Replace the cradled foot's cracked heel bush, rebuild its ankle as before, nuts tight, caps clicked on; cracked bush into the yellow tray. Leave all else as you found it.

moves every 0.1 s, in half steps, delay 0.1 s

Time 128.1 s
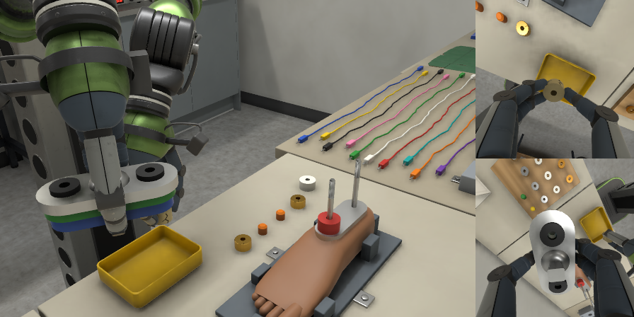C528 R470555333498600504470495595030t500476645i512523645m488523646e413522413 L466594382502600503459504409022t500520645i512481647m488481646e472519481

L489548503499512502500
L496526503t500492497i500509497m500506498
Lt500494498i500508497m500505498
L501502503
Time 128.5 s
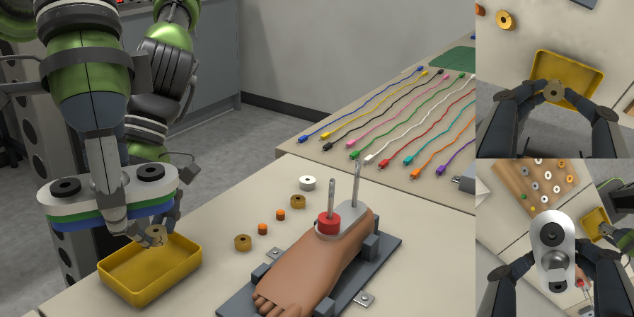C528 R470555333498600504470495595030t500476645i512523645m488523646e413522413 L465600382501600503454504411022t500521645i512481646m488481646e472518479

Lt500493498
Li500507498m500504499
hold
L497510501
L493534496
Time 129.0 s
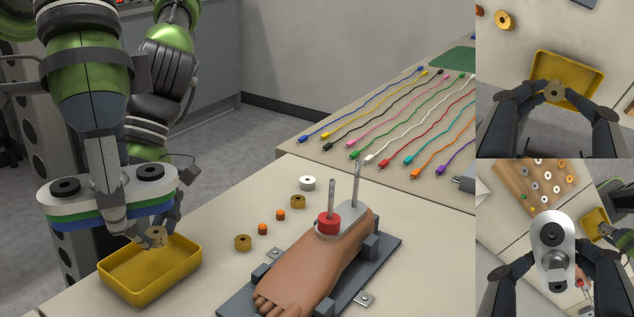C528 R470555333498600504470495595030t500476645i512523645m488523646e413522413 L465601382501600503454503411023t500521645i512481646m488481646e472518479

L489548495
L488548492
L490536493498500499500t500492498m500505499
L495524497
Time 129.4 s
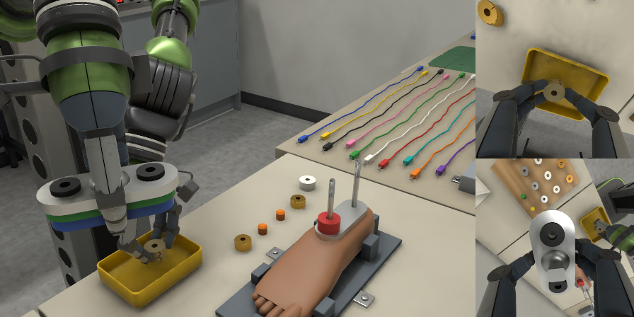C528 R470555333498600504470495595030t500476645i512523645m488523646e413522413 L464608381501600503454504411023t500521645i512481646m488481646e471515473

L499514502
L501508503i500508497m500505498
L499504502t500496499i500504499m500503499
Lt500500499i500501500m500501500
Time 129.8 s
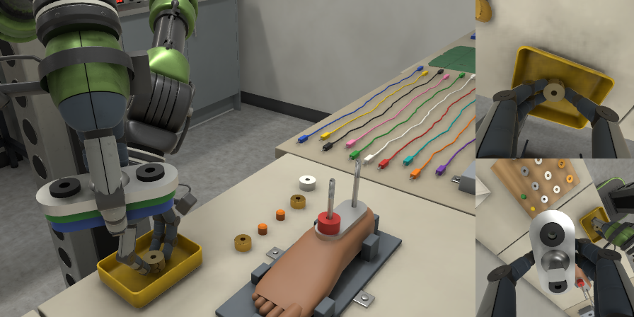C528 R470555333498600504470495595030t500476645i512523645m488523646e413522413 L463611380501600503454503411023t500521645i512481646m488482646e471515471

Lt500501500i500498500m500498500
Lt500503500i500497500m500497500
Lt500503500i500496500m500496500
Lt500504500i500496500m500496500
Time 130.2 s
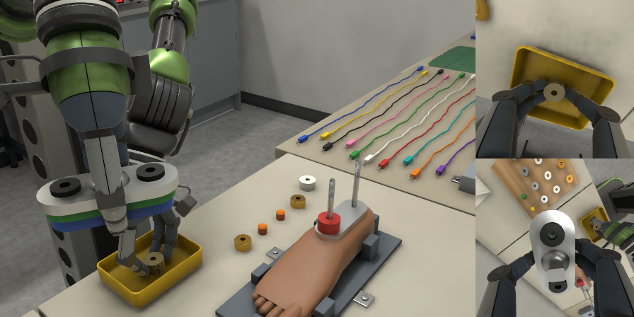C528 R470555333498600504470495595030t500476645i512523645m488523646e413522413 L463611380501600503454503411027t500523645i512479647m488479646e471514471

Lt500502500i500496500m500496500
hold
Lt500501500
Lm500499500
